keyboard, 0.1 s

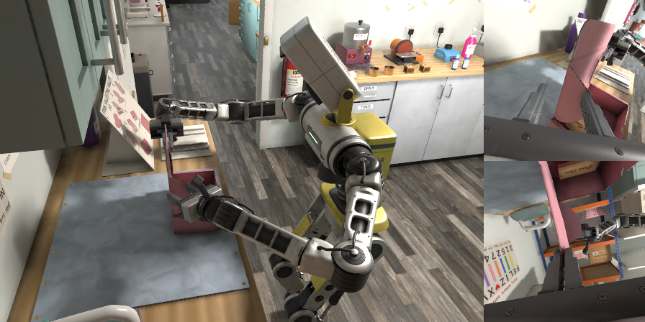R -233 658 1088, 19 20 -96, 98 0 20, 4. L -164 658 850, -66 22 72, 73 -1 68, 49. Base. Camera 842, 0 55 84, 100 -1 0

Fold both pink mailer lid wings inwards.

R> x4 L> a1 f1 w3 e3 z3
